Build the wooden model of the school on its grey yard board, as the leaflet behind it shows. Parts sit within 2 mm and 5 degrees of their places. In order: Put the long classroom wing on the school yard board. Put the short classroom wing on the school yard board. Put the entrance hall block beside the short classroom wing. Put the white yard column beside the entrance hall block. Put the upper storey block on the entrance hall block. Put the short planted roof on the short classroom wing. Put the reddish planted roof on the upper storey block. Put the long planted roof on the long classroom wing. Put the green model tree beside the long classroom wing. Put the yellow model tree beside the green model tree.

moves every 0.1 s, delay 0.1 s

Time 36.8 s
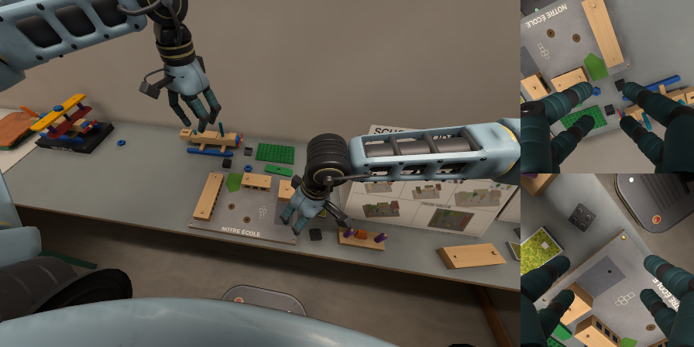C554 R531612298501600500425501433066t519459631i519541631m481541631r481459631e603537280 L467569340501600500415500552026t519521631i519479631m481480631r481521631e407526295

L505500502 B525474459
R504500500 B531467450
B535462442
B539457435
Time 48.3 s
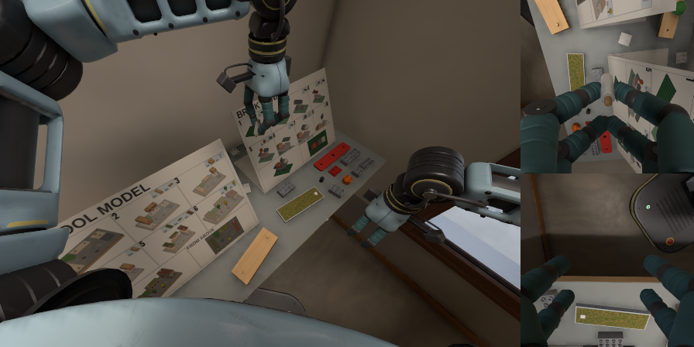C554 R569613291500600500425500433066t519459631i519541631m481541631r481459631e627543243 L505565332500600500445500583006t519511630i519489631m481495630r481505630e434519304

hold
R499500499
hold
B497503505
R499499499 B490509514
B483516525
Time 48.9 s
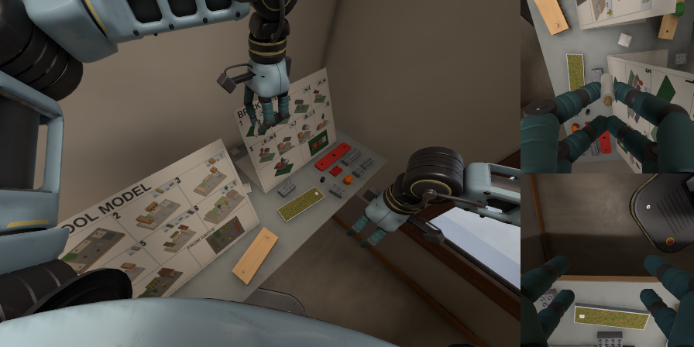C554 R568613290500600500425500433066t519459631i519541631m481541631r481459631e625543242 L505566332500600500445500583006t519511630i519489631m481495630r481505630e432519303

B476521535
B470527545
B463532553
B458536560
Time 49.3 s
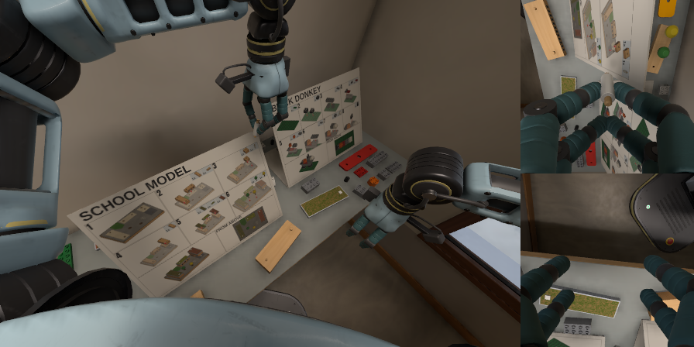C554 R568613290500600500425500433066t519459631i519541631m481541631r481459631e626543242 L505566332500600500445500583006t519511630i519489631m481495630r481505630e433519304

B454539567
B450541573
B447543576
B445545578
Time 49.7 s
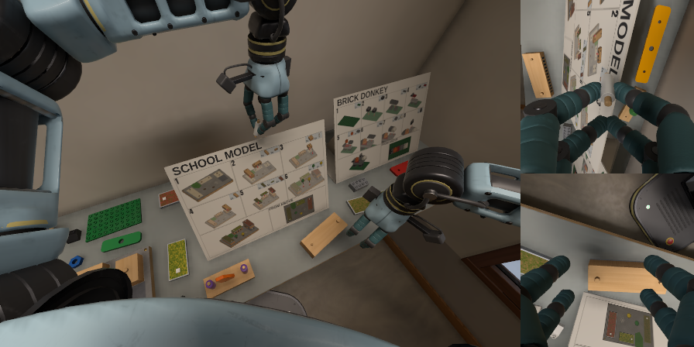C554 R569613290500600500425500433066t519459631i519541631m481541631r481459631e627543242 L505566331500600500445500583006t519511630i519489631m481495630r481505630e434519303

B445546579
B445545579
B446544577
B449542573
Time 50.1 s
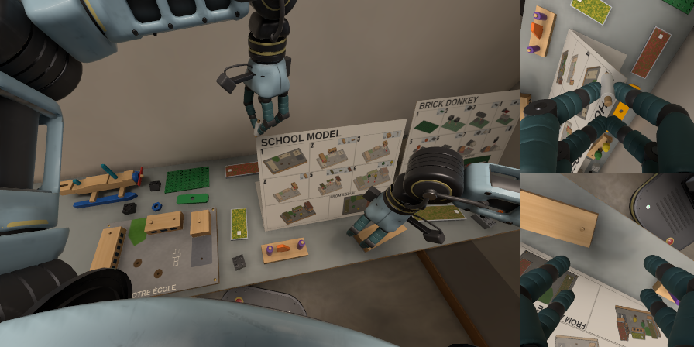C554 R569613290500600500425500433066t519459631i519541631m481541631r481459631e628543243 L505566332501600500445500583006t519511630i519489631m481495630r481505630e434519304

B453540568
B457536562
B462532555
B468528547
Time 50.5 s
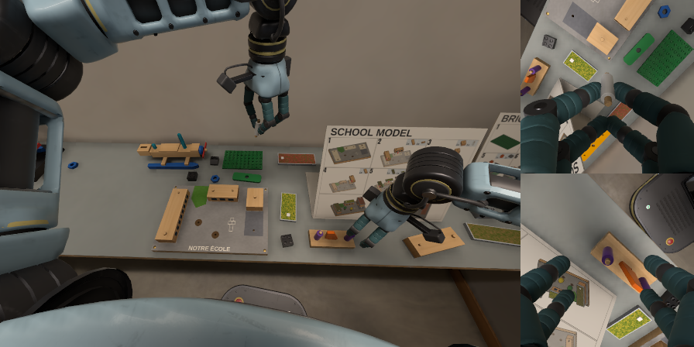C554 R569612291500600500425500433066t519459631i519541631m481541631r481459631e628543243 L505566332501600500445500583006t519511630i519489631m481495630r481505630e435519304

B475523538
B481517528
L502500500500500501500 B488510518
hold
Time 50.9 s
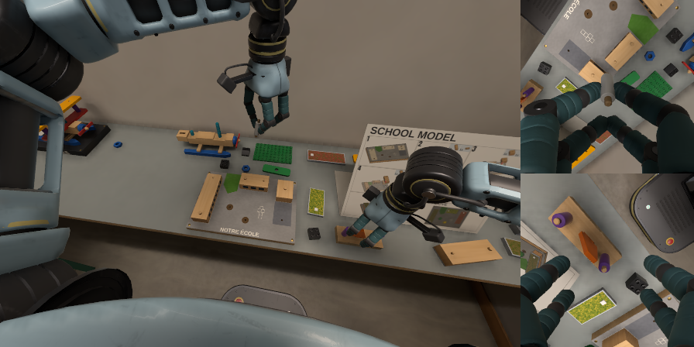C554 R569612291500600500425500433066t519459631i519541631m481541631r481459631e628543244 L505566332501600500445500583006t519511630i519489631m481495630r481505630e435519305

hold
hold
hold
hold
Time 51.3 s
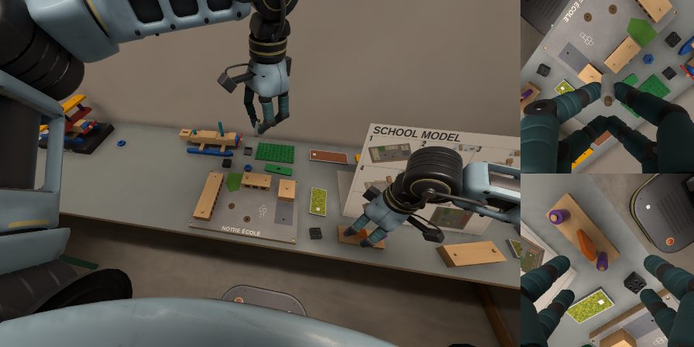C554 R569613291500600500425500433066t519459631i519541631m481541631r481459631e626543243 L505566332499600500445500583006t519511630i519489631m481495630r481505630e434519304

hold
hold
hold
hold
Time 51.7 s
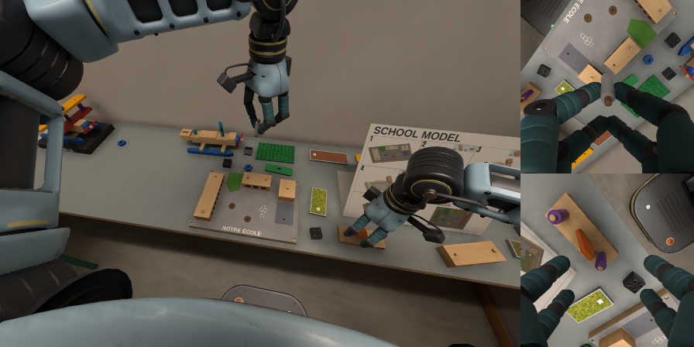C554 R569613291500600500425500433066t519459631i519541631m481541631r481459631e627543243 L505565332500600500445500583006t519511630i519489631m481495630r481505630e434519304

L502507496
L505515491501502499500
L511532483502504497500
L517547477504507496500
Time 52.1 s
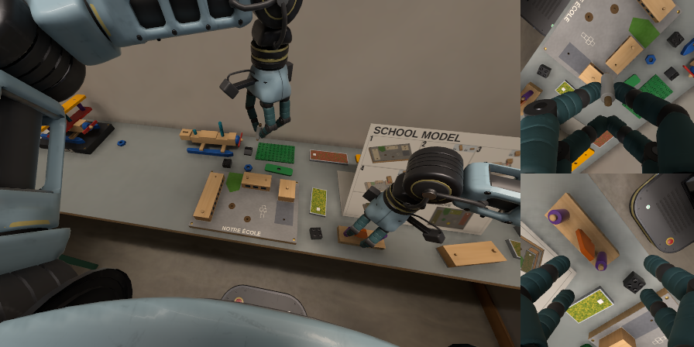C554 R569613291500600500425500433066t519459631i519541631m481541631r481459631e627543243 L507570330501600501446499584006t519511630i519489631m481495630r481505630e434520305

L522559471505509494500t500487495i500524487
L525566468505511493500
L526568466505512492500
L526570466505513491500
